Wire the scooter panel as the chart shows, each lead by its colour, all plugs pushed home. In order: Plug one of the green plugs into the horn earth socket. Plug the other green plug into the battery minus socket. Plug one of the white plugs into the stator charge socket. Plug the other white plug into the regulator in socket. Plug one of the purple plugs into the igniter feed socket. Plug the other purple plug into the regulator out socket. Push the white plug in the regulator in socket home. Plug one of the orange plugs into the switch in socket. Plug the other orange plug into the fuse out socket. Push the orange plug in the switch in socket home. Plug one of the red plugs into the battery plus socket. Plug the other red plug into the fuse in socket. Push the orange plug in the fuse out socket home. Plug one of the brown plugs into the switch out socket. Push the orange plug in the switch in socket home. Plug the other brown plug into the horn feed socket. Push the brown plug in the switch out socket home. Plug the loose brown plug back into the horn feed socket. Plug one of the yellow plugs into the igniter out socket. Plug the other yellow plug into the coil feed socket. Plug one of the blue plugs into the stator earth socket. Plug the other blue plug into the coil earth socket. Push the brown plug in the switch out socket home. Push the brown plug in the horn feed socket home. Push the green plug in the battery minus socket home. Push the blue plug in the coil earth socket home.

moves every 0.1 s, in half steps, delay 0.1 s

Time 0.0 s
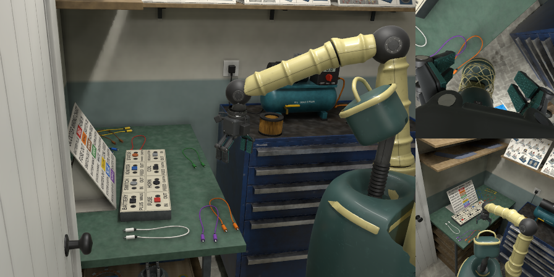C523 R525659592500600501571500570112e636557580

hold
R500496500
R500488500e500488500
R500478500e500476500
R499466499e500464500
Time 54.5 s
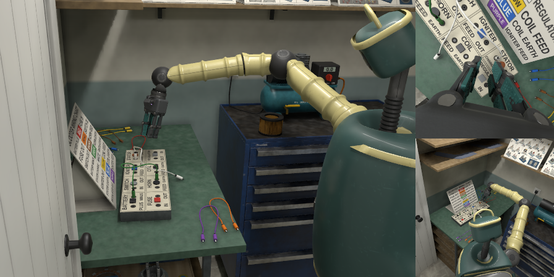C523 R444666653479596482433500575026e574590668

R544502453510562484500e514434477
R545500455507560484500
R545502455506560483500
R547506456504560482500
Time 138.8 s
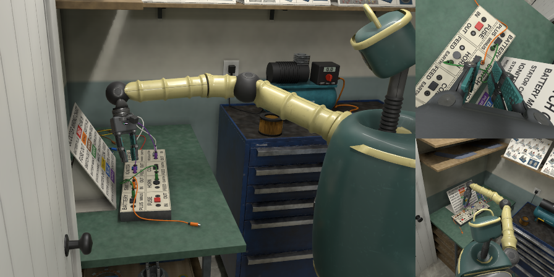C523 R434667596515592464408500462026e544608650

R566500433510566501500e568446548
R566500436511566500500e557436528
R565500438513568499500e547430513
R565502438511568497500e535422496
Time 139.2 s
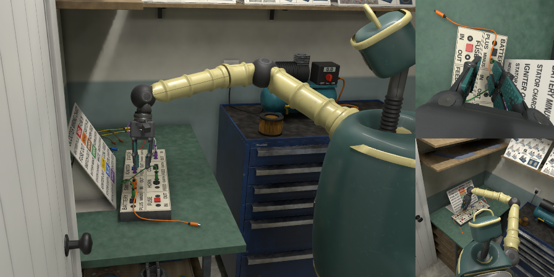C523 R448667582497595470400500510026e556594656

R565502440511566494500e527414479
R563502442511566491500e518412465
R562500443511566491500e510414453
R563502445510566490500e504414445
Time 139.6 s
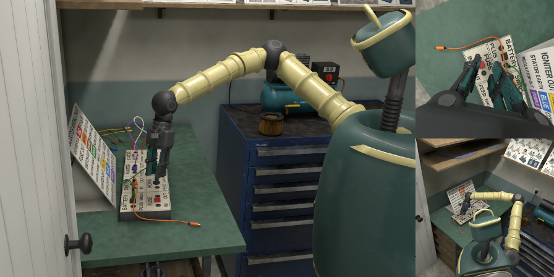C523 R462668570488598483418500557026e560575649

R563504447508566489500e501420439
R563510447507566487500e496426431
R561520450507566487500e490436428
R556536457506566486500e483452429
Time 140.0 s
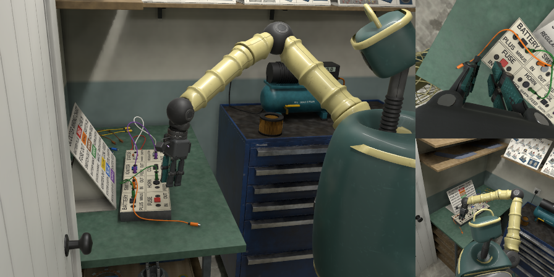C523 R475669559489599494454500589026e560559635

R549554464504566484500e474468432
R534564477501558487500e467488445
R523562489500548489500e467502462
R513546496500532492500e477506477
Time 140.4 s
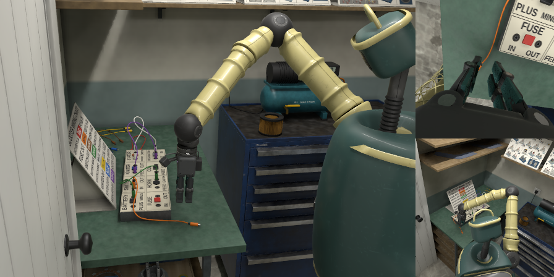C523 R484681552497600500498500600026e554555623

R506526497500514497500e487506490
R503512497500504500500
R503506497500502500500
R501504499
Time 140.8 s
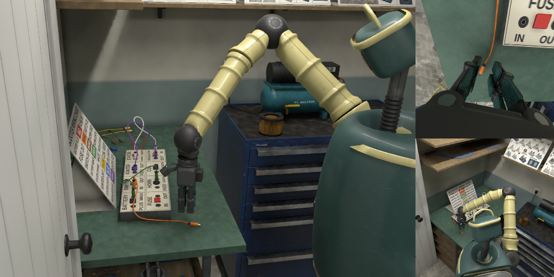C523 R486687552500600500509500600026e552556621

hold
R500502500
hold
hold
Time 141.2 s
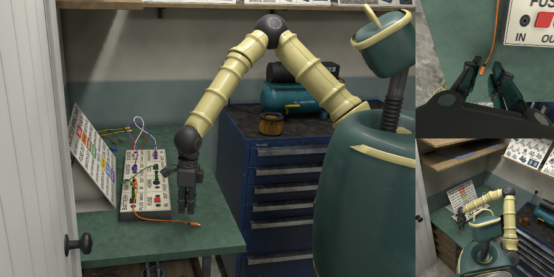C523 R486687552500600500510500600026e551556621

hold
R501510501500502500500
R500524503500506500500
R500540503500508500500
